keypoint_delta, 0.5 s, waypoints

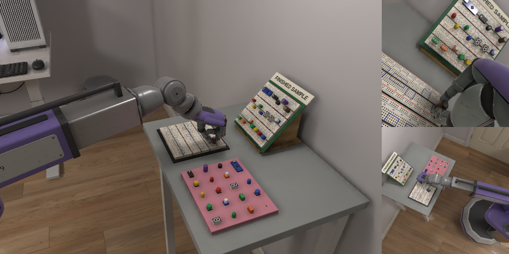R 63 541 743, 10 99 2, 94 -10 31, 0, tips 15 39 122, 16 63 122, 6 34 79, -8 30 71, -17 31 63. Camera 1379, 0 56 83, 100 1 0

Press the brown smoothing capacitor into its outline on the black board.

R499502500t500504499i499498500m500500501r500500498l500500501
